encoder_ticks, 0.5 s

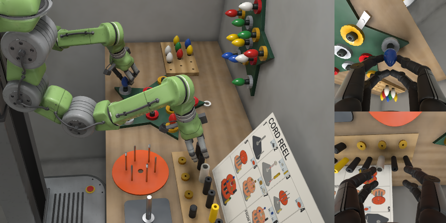R joints 11 -14 59 77 137 130 34, 541 -270 971, 34 0 -94, 0 100 0, 61, tips 18 -38 147, 18 38 147, -18 38 147, -18 -38 146. L joints -23 -62 72 99 25 -125 18, 341 173 916, 24 24 -94, -71 70 0, 22, tips 18 19 146, 18 -19 146, -18 -7 142, -18 7 143. Torso joints 742. Base. Camera 292 -1079 1879, 13 73 -67, 99 -12 6
2174,1892,2723,2927,3608,3524,2433,61,18,-38,147,18,38,147,-18,38,147,-18,-38,146,1783,1344,2863,3173,2333,625,2250,22,18,19,146,18,-19,146,-18,-7,142,-18,7,143,742,0,0,2048

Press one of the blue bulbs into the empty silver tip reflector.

2174,1893,2722,2926,3609,3523,2434,61,18,-39,147,18,38,147,-18,38,147,-18,-38,146,1781,1354,2842,3166,2317,652,2241,6,18,-15,126,18,27,114,-18,26,117,-18,-26,117,742,0,0,2048
